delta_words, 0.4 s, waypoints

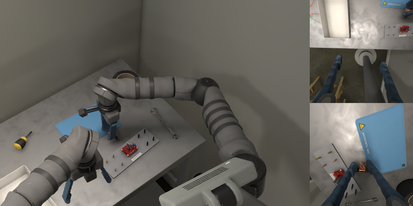R -85 1497 1023, 0 100 0, -49 1 87, 33. L -127 1311 686, 0 100 0, 85 0 53, 124. Camera 1542, 5 79 61, 100 -6 0

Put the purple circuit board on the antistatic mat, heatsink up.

R right 12 down 1 away 3 tipaway 0
